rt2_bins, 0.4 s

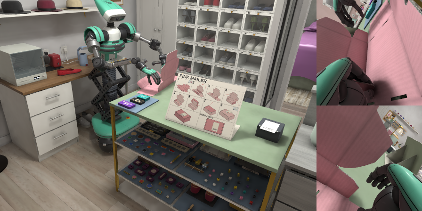R 717 -191 934, 30 6 -95, 94 18 30, 55, tips 15 12 124, 21 82 126, 4 82 125, -12 82 121, -28 84 110. L 632 85 866, 43 1 -90, -47 86 -21, 0, tips 10 -40 122, 17 -52 124, 4 -52 125, -13 -52 122, -29 -54 110. Base. Camera 1798 -1555 1594, -55 71 -44, 79 62 3

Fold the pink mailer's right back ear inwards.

0 121 143 100 127 138 129 110 128 128 128 128 128 128 128 128 128 128 128 128 128 128 128 128 128 128 128 128 128 255 128 128 128 128 128 128 128 128 128 128 128 128 128 128 128 128 128 128
